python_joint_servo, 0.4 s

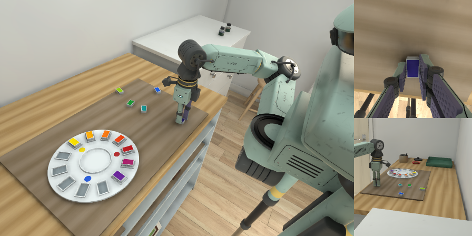R joints 85 102 -65 133 -64 99 45, 526 -81 34, 0 0 -100, 14 -99 0, 19. Torso joints 550. Base. Camera 274 431 543, 34 -66 -67, -82 -55 12
arm.servo_j([1.482, 1.781, -1.135, 2.326, -1.114, 1.729, 0.785])
arm.gripper.move(0.019)
torso.move(0.550)
base.move(0.000, 0.000, 0.000)

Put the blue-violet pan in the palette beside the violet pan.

arm.servo_j([1.437, 1.868, -1.042, 2.262, -0.998, 1.756, 0.854])
arm.gripper.move(0.013)
